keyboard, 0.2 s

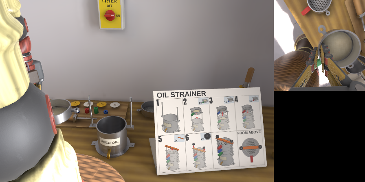R -326 320 462, 0 100 1, 50 -1 87, 7. Camera 1301, 0 44 90, 100 0 0

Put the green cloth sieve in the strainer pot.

> d28 r45 s1 x7
